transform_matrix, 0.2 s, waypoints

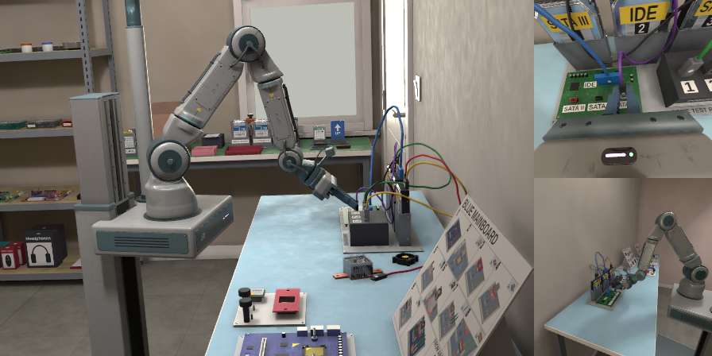R 545 190 66, 77 14 -62, 18 -98 0, 11. Base. Camera 811 -1696 571, -26 94 -22, 97 25 -5
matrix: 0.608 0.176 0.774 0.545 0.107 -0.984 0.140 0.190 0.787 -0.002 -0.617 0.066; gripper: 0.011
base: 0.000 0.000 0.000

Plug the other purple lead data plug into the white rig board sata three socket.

matrix: 0.609 0.175 0.774 0.544 0.106 -0.985 0.139 0.190 0.786 -0.003 -0.618 0.059; gripper: 0.000
